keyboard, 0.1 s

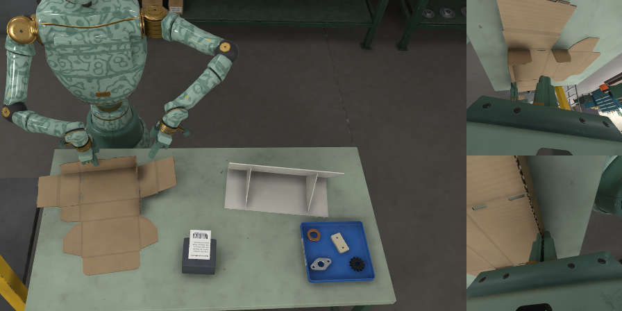R -440 1639 1099, 21 98 3, -17 1 99, 3. L -204 1520 1065, -44 81 -38, 17 -34 -93, 0. Base. Camera 1699, 6 81 58, 100 -7 0

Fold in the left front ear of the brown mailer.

R> x2 L> a13 r2 w8
